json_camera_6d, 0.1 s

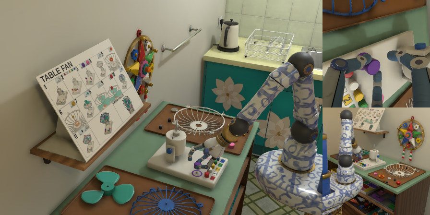R 151 234 1498, -61 64 46, -24 -71 66, 37, tips 0 -19 146, 27 16 147, -24 17 149. Base. Camera 1007, 2 -88 -47
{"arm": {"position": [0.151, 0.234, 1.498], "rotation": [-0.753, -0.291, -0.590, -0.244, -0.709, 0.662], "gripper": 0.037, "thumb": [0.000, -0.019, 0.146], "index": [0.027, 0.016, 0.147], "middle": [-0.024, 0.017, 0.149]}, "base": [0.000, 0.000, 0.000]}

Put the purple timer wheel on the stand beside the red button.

{"arm": {"position": [0.150, 0.241, 1.502], "rotation": [-0.752, -0.293, -0.590, -0.250, -0.702, 0.667], "gripper": 0.022, "thumb": [0.000, -0.014, 0.145], "index": [0.028, 0.017, 0.147], "middle": [-0.020, 0.011, 0.147]}, "base": [0.000, 0.000, 0.001]}
